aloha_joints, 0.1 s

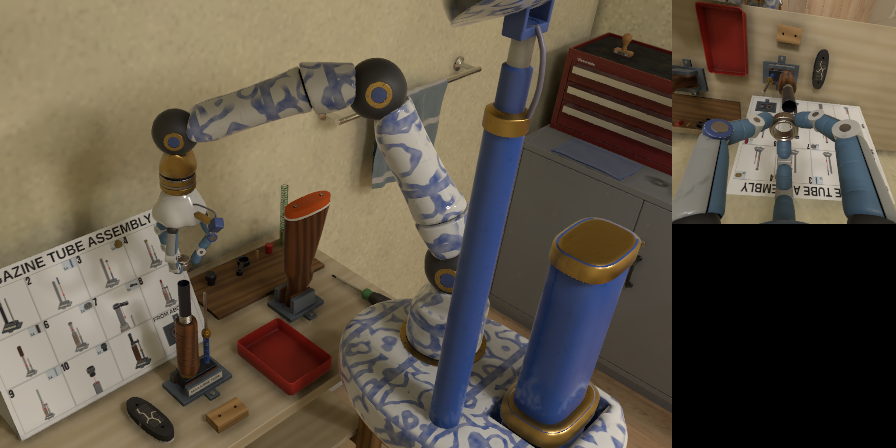R joints -20 25 28 89 -13 69 -16, 425 315 304, 1 0 -100, 40 92 0, 28, tips 0 -22 145, 20 11 145, -19 11 145. Torso joints 568. Base. Camera -488 926 1095, 56 -62 -54, -71 -70 7
[-0.356, 0.444, 0.488, 1.549, -0.225, 1.197, -0.272, 0.20, 0.000, -0.022, 0.145, 0.020, 0.011, 0.145, -0.019, 0.011, 0.145, 0.568, 0.000, 0.000, 0.000]

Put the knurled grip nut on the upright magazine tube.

[-0.366, 0.454, 0.489, 1.554, -0.228, 1.181, -0.263, 0.10, 0.000, -0.014, 0.142, 0.008, 0.005, 0.140, -0.008, 0.005, 0.140, 0.568, 0.000, 0.000, 0.000]
